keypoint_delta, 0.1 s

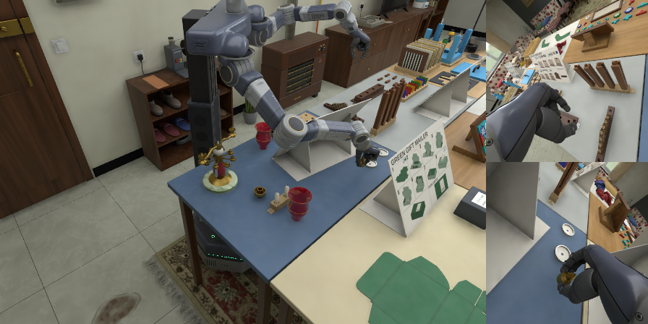R 512 856 1064, 0 100 0, 82 0 57, 17, tips 15 31 124, 24 62 125, 6 64 126, -10 40 60, -21 40 54. L 570 567 1549, 1 100 5, -100 1 4, 12, tips 15 -28 124, 15 -66 125, 6 -43 74, -10 -40 66, -21 -39 60. Base. Camera 917, 0 63 78, 100 0 0

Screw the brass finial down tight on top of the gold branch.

R488449491512501508488501492t503526490i498489496m499485493r500500498l500501499 L500500500495500500504499500t501501500i501500500m500500500r500500499l499500500 B500500500
